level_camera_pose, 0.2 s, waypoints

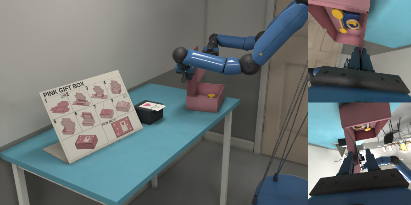R 304 514 1998, -31 47 -83, 94 1 -35, 34. L 175 523 1762, 26 68 68, -93 -1 37, 9. Base. Camera 697, -1 35 94, 100 2 0
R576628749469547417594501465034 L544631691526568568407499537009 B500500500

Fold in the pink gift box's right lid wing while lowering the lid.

R578629736468548418593500464031 L543631691525568569406499535000
